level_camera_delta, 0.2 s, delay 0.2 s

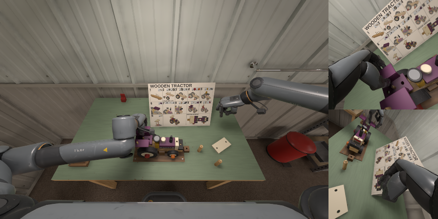R 323 514 395, 0 100 0, -94 0 34, 0, tips 24 44 81, 23 47 124, 6 44 75, -13 40 67. L -110 523 307, 2 100 -1, -2 -1 -100, 32, tips 18 -23 124, 26 -71 125, 6 -71 124, -14 -43 57. Base. Head 0 50. Camera 1527, 0 77 64, 100 0 0

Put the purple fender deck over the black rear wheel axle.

R500500500t500499499i500499500m500500500r500499500 L500505500499501501485t501482496i499508498m500508498r500500500 B500500500 E500500
